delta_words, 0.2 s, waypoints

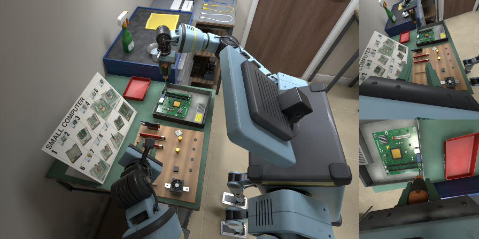R -74 743 853, -1 100 -3, -99 0 17, 33. L -103 585 310, 1 59 81, 81 47 -34, 35. Base. Camera 911, 0 81 59, 100 0 0

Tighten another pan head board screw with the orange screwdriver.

R down 4 cw 29 close 33 L right 0 B500500500
